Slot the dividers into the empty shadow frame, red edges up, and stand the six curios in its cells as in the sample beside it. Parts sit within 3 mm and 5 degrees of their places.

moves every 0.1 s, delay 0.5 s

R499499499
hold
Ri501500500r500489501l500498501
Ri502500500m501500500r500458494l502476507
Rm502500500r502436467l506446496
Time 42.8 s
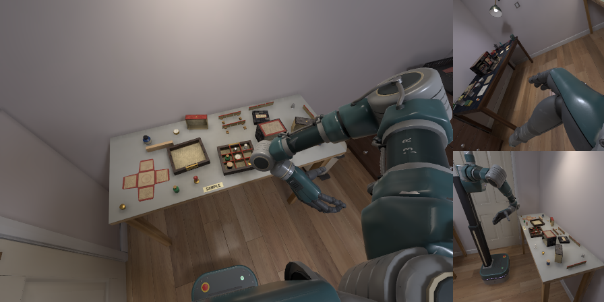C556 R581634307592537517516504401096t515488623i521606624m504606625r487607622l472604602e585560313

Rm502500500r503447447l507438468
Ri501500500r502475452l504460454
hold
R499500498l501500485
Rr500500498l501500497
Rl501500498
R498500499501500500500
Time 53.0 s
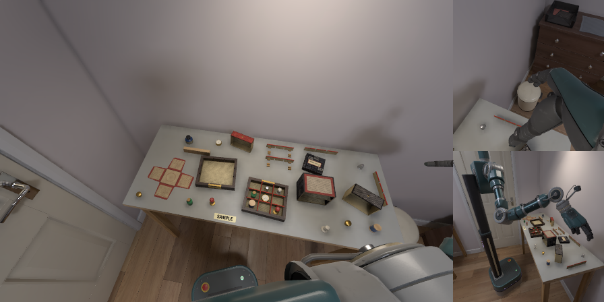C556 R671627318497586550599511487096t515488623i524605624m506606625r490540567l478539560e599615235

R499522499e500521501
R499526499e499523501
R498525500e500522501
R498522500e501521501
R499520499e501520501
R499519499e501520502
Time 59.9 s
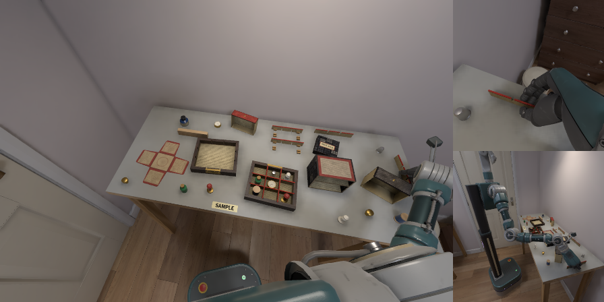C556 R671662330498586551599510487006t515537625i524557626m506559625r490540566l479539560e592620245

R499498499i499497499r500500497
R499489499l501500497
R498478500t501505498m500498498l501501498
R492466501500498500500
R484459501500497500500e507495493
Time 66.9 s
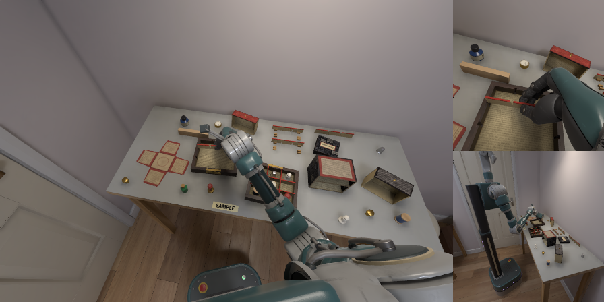C556 R496651356457590511530503595000t515540624i524553626m506556625r490541562l479540556e555633262

R500504500500499500500
R500505499501499501500
R501506498501500502500
R501507498500501503500
R501508498500501503500
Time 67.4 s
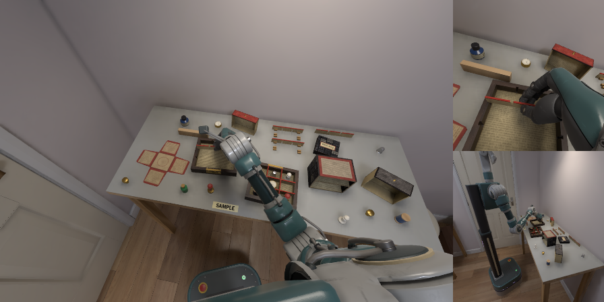C556 R495653356457590511529503596000t515540624i524553626m506556625r490541562l479540556e554633262

R500507499500500502500
R500508498500500501500
R500508499
hold
R500507498499500502500
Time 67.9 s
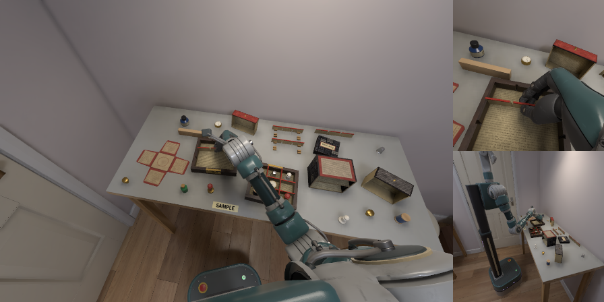C556 R495656357454588511529503596000t515540624i524553626m506556625r490541562l479540556e555633260

hold
hold
R500502498
R500497498
R500492498
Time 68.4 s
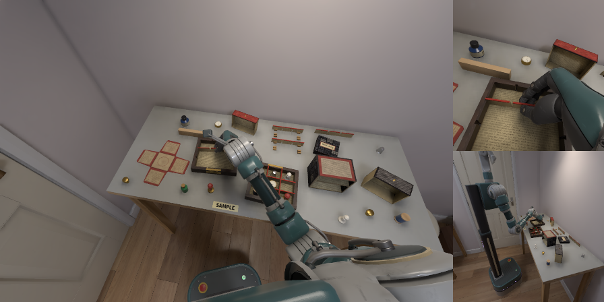C556 R496657357455588512529502596000t515539625i524553626m506555625r490541562l480540556e556633260

R500488498
R499487498
R499487499
R499487499
R499488499
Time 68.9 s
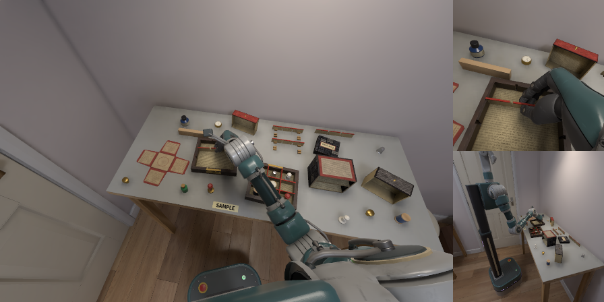C556 R496656357454588511529503596000t515539625i524553626m506556625r490541562l479540556e556633260

R499492499
hold
hold
hold
R499503499501499502500
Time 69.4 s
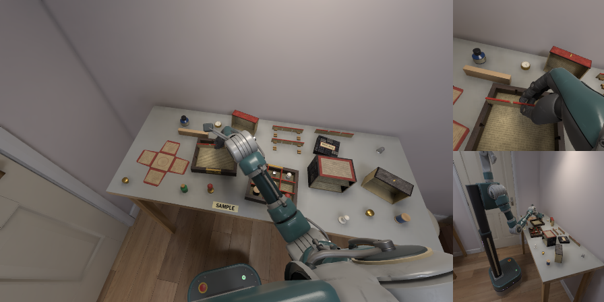C556 R496649356453587511529504596000t515539625i524553626m506556625r490541562l479540556e556633261

R500506500501499503500
R501509500501498503500
R500508500501498503500
R500506499501499502500
R499502499501500501500
R499502499
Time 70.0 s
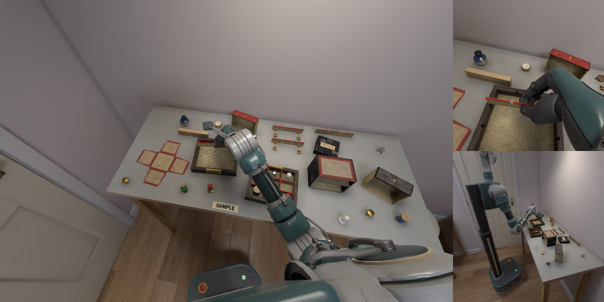C556 R495649356452587511528503596000t515539625i524553626m506556625r490541562l479540556e556633261

R499502499
R499502500500501500500
R498502500
R497503499
R497503499
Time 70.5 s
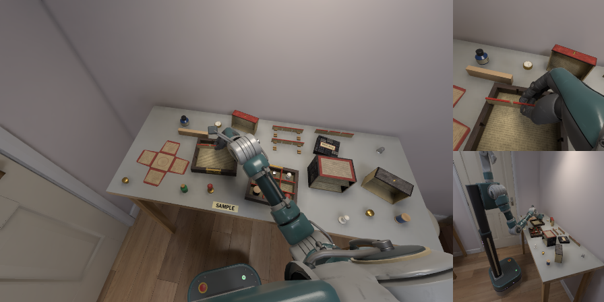C556 R496652357448584511526503596000t515539625i524553626m506556625r490541562l479540556e558633259

R498503499500499500500
R498503499
R499503500500499500500
R499503500e505499502
R500504499501499501500
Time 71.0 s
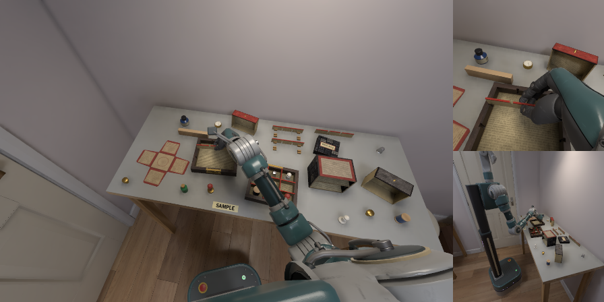C556 R495653357448584512527503596000t515539624i524553626m506556625r490541562l479540556e557633259

R500506498501500502500
R501508498
R500507499
R500506499
R499506499
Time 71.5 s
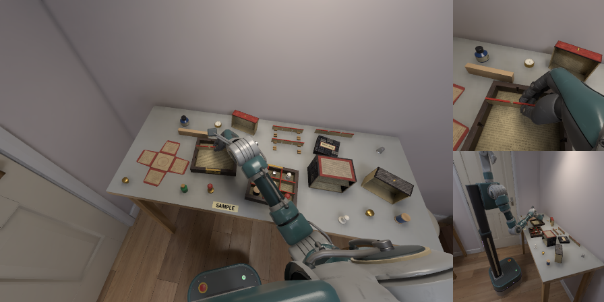C556 R495655357447584511526503597000t515539624i524553626m506556625r490541562l479540556e558633259

hold
hold
hold
Rt501504500m500499500
Rt500501500i500499500
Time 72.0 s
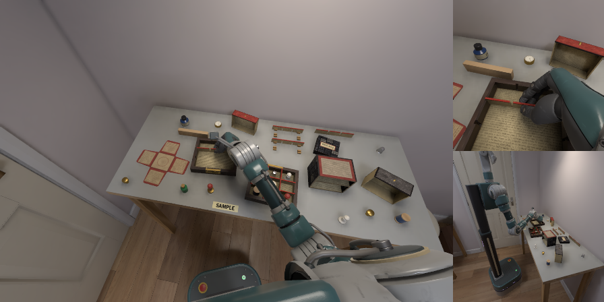C556 R495659357446583512526503597000t515539624i524553626m506556625r490541562l479540556e558633258

Rt500499500i500501500m500501500
Ri500501500m500501500
Rt500498500i500502500m500502500
Rt500497500i500503500m500503500
Rt500494500i500507500m500506500r500500501
Rt500493500i500510500m500507500r500500502l500500502
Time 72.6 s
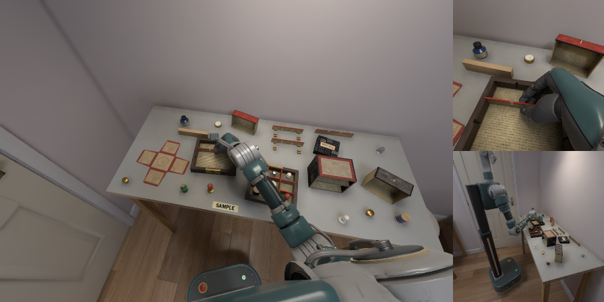C556 R495660357446583512526503597001t515539625i524553626m506556625r490541562l479540556e558633257

Ri500508499m500505500
Rm500502500r500500502
Ri500501500l500499501
Rr500499501
R500498499r500499501l500499501
